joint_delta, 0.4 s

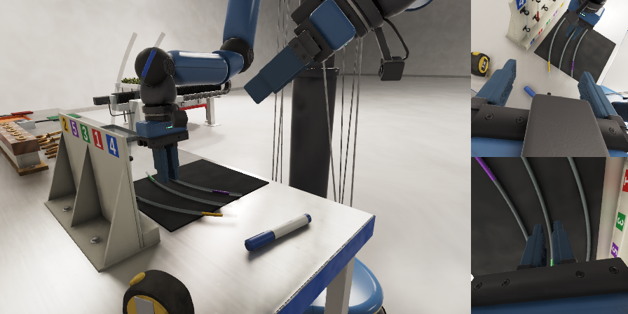R joints 22 13 81 2 -92 103, 495 -376 894, 5 3 -100, 82 -57 2, 15. L joints -20 50 39 50 -84 -86, 629 -159 1093, -16 -75 -64, -98 21 0, 94. Torso joints 816. Base. Camera 1044 -149 1133, -93 -13 -33, -13 99 -3

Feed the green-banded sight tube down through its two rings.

R487515460476503502500 L500501498500500499500 B500500500
